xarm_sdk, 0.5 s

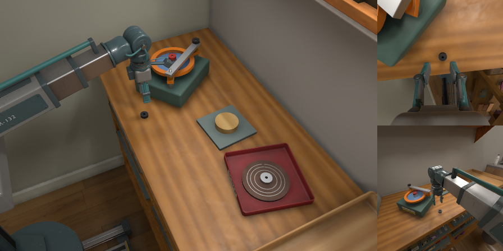R 651 83 105, 0 0 -100, -11 -99 0, 44. Base. Camera 419 -774 916, 28 60 -75, 90 -44 -1
arm.set_servo_cartesian([650.6, 82.9, 105.5, -179.8, 0.1, -6.5])
arm.set_gripper_position(389)
base.move(0.0, 0.0, 0.0)

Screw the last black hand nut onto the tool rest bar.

arm.set_servo_cartesian([635.4, 75.2, 43.9, -179.9, 0.1, 18.9])
base.move(-0.1, 0.0, 0.0)
